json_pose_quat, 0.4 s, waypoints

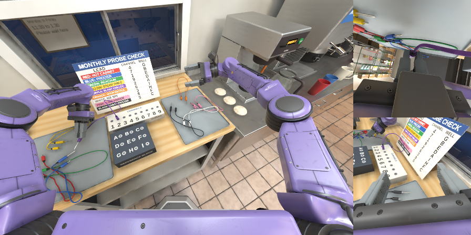R 697 -56 229, 9 96 -28, 95 0 30, 94. L 429 477 73, -77 8 -63, -3 -100 -9, 12. Base. Head 0 52. Camera 127 1 595, 62 0 -78, 0 -100 0
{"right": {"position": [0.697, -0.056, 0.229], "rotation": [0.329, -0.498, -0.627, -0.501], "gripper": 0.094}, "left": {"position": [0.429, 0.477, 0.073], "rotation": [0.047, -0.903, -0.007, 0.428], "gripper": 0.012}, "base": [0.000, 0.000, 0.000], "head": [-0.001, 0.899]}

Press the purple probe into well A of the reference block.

{"right": {"position": [0.696, -0.056, 0.230]}, "left": {"position": [0.401, 0.425, 0.148], "rotation": [0.185, -0.931, -0.157, 0.273], "gripper": 0.000}, "head": [-0.001, 0.897]}
